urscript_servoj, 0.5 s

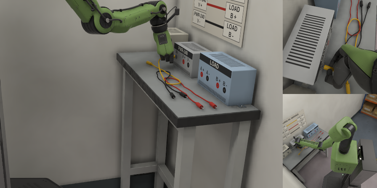R joints 30 11 69 -87 136, 623 -283 39, 62 25 -74, -49 -62 -61, 1, tips 18 34 106, 18 56 108, 6 45 64, -10 43 57. Torso joints 759. Base. Camera -629 -1200 460, 71 61 -36, 66 -75 4
servoj([0.5165, 0.1854, 1.2106, -1.5151, 2.3679])
rq_move(251)
set_thumb([0.018, 0.034, 0.106])
set_index([0.018, 0.056, 0.108])
set_middle([0.006, 0.045, 0.064])
set_ring([-0.010, 0.043, 0.057])
set_torso([0.759])
set_base([0.000, 0.000, 0.0000])

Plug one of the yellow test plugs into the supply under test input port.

servoj([0.5485, 0.1918, 1.1576, -1.5031, 2.3131])
rq_move(255)
set_thumb([0.021, 0.055, 0.093])
set_index([0.023, 0.035, 0.092])
set_middle([0.006, 0.045, 0.063])
set_ring([-0.010, 0.044, 0.056])
